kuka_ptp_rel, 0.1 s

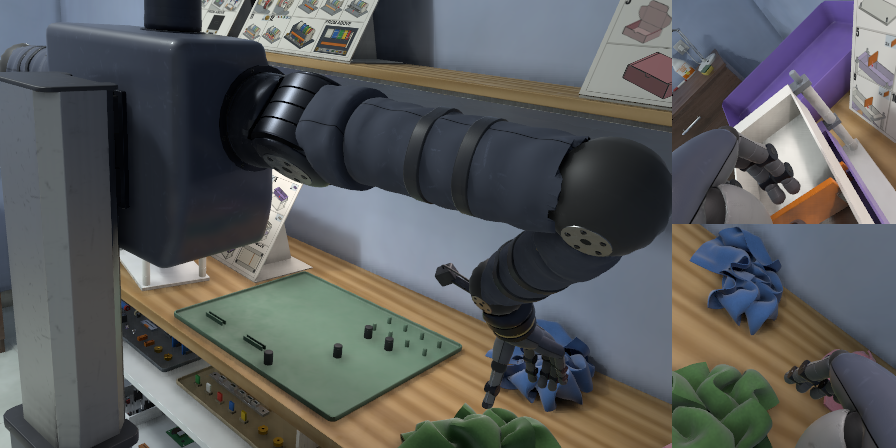R joints 51 95 -96 129 13 -42 88, 360 -403 152, 0 0 -100, 98 -19 0, 96, tips 15 -12 123, 21 106 124, 4 106 125, -13 107 122, -28 104 102. L joints 69 86 -89 106 40 -79 107, 438 573 223, 2 8 -100, -28 -96 -8, 20, tips 16 -29 125, 24 -64 125, 6 -64 125, -10 -40 64, -22 -40 57. Torso joints 830. Base. Camera -450 -694 653, 74 60 -31, 65 -76 8

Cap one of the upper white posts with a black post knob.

L: PTP_REL {A1 1.32, A2 1.56, A3 1.85, A4 2.20, A5 1.28, A6 -0.57, A7 -3.97}
L: GRIP(20.1)
